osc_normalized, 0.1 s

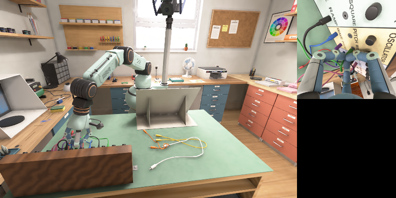R 639 -354 935, 13 -24 -96, 67 -69 27, 2, tips 0 -9 133, 6 3 130, -8 6 133. Base. Camera 1138 -111 1339, -92 13 -38, 13 99 1

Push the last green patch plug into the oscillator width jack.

[0.001, 0.001, -0.003, 0.000, 0.000, 0.000, 1.00, 0.000, 0.006, -0.006, -0.003, 0.000, -0.006, 0.008, -0.008, -0.007, 0.000, 0.000, 0.000]
